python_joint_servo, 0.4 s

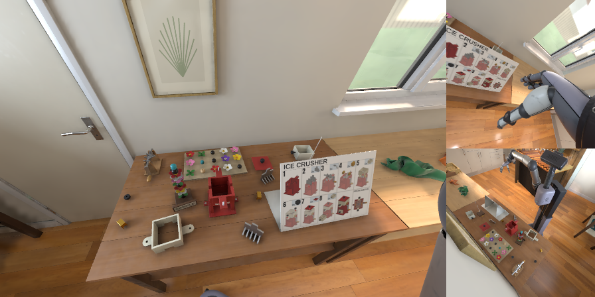R joints 153 -15 -70 97 -114 75 108, 422 -368 467, 1 2 -100, 100 -4 1, 81, tips 13 -10 103, 18 89 104, 3 90 105, -11 90 102. Torso joints 816. Base. Head 22 42. Camera 128 30 696, 69 27 -67, 37 -93 0
arm.servo_j([2.667, -0.268, -1.224, 1.699, -1.981, 1.308, 1.881])
arm.gripper.move(0.081)
arm.move_thumb(0.013, -0.010, 0.103)
arm.move_index(0.018, 0.089, 0.104)
arm.move_middle(0.003, 0.090, 0.105)
arm.move_ring(-0.011, 0.090, 0.102)
torso.move(0.816)
base.move(0.000, 0.000, 0.000)
head.move(0.378, 0.737)

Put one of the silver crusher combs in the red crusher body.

arm.servo_j([2.662, -0.129, -1.012, 1.841, -1.894, 0.936, 1.914])
